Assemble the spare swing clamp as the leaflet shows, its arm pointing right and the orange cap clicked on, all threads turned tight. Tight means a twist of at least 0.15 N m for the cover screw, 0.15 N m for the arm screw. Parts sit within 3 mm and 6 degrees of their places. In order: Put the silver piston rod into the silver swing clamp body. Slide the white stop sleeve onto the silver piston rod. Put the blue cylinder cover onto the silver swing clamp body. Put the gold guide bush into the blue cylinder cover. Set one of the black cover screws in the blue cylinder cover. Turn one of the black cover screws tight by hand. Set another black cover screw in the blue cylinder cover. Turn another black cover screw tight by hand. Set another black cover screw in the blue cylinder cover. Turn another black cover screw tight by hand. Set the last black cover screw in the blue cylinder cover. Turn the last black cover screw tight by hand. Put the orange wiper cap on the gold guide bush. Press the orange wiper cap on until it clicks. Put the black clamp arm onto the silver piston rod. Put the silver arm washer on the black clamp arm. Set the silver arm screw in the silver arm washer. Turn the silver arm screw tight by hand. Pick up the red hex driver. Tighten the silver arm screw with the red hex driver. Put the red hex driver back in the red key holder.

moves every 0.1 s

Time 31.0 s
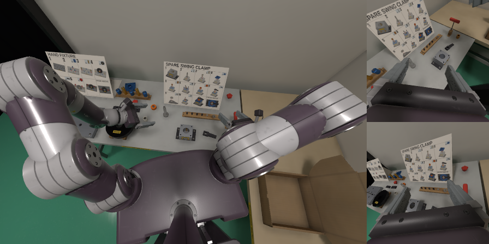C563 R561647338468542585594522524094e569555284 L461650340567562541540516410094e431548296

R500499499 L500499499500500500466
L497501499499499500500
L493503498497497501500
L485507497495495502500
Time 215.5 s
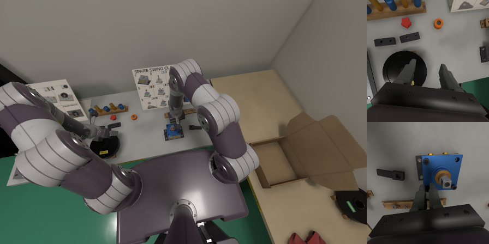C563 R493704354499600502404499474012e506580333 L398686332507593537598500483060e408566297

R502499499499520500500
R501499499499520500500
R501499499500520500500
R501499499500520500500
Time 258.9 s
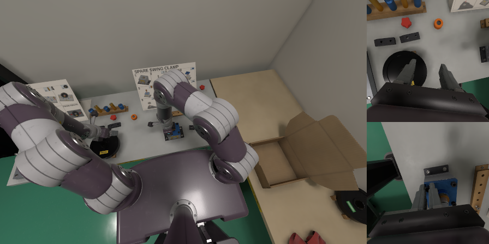C563 R480703335499600499492501600012e495579321 L398686332507593537598500483060e408566297

R502500499500549499500
R502500499500538499510
R502500499500507500508
R501499499500474500500
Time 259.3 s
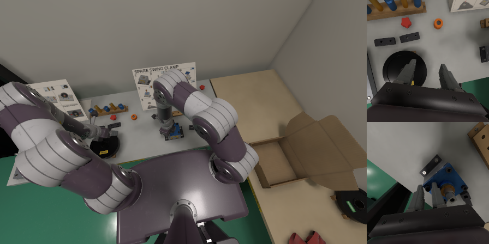C563 R480703335499600499539501592020e495579321 L398686332507593537598500483060e408566297

R501499499500452500500
R501499499500443501500
R501499500500439501500
R501499500500439501500
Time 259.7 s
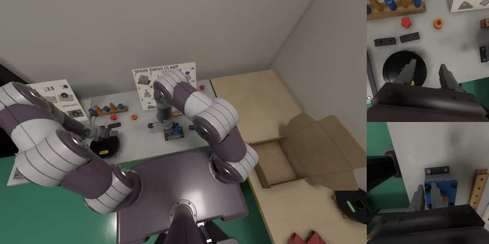C563 R480703335500600499464500593020e495579321 L398686332507593537598500483060e408566297

R501499500500438501500
R501499499500439501500
R501499499500439500500
R501499499500438500500
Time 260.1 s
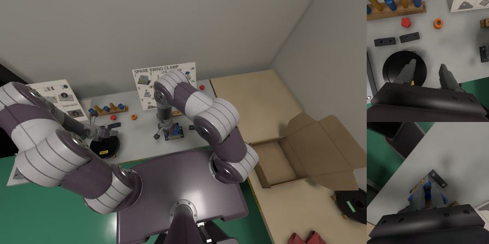C563 R480703335500600499405500530020e495579320 L398686332507593537598500483060e408566297

R501499499500439501500
R501500499500439501500
R501500499500439501500
R501499499500439500500
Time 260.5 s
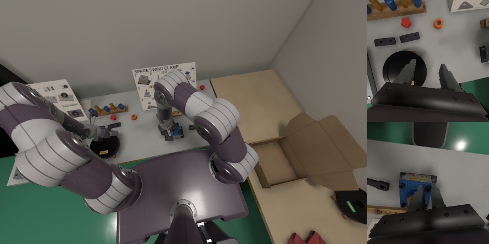C563 R480703335499600499416499445020e496580320 L398686332507593537598500483060e408566297

R501499499500438500500
R501499499500439501500
R501499499500439501500
R501499500501439501500
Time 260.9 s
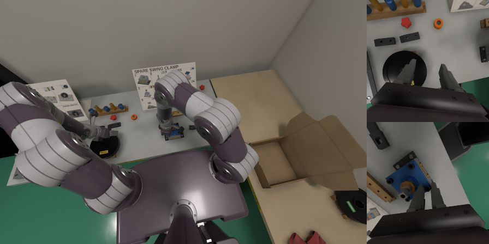C563 R480703335499600499490499400020e496580320 L398686332507593537598500483060e408566297

R501499499501439500500
R501499499500439500500
R502500499500439500500
R502500500500439501500
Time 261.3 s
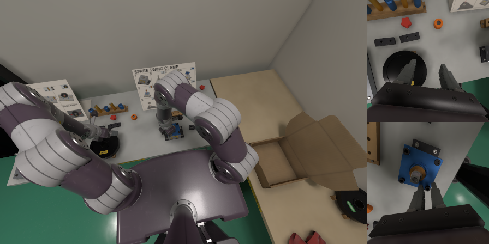C563 R480703335500600499571500430020e496580320 L398686332507593537598500483060e408566297

R501499500500439501500
R501499499500441501500
R501499499500446501500
R501499499500458501480
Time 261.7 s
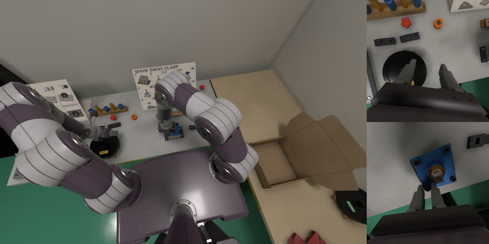C563 R480703335500600499600500498020e496580320 L398686332507593537598500483060e408566297

R501499499500491500500
R501500499500525500500
R501500499500548500500
R501500499500558500500
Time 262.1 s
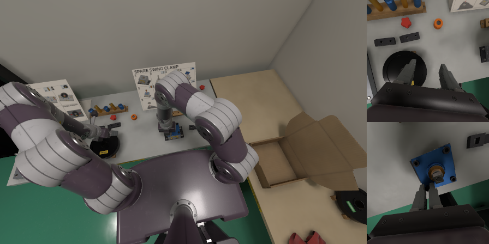C563 R480703335499600499599501487012e496580320 L398686332507593537598500483060e408566297

R501500499500561499500
R501500499500561499500
R501500499500560499500
R501500499500561500500
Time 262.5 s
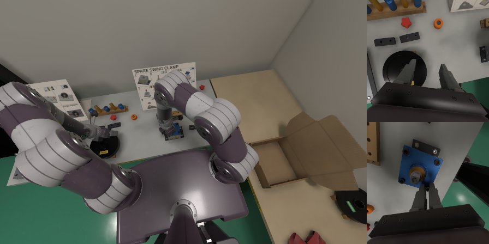C563 R480703335500600500553500415012e496580320 L398686332507593537598500483060e408566297

R501500499500561500500
R501500499500562500500
R501500499500562499500
R501500499499561500500
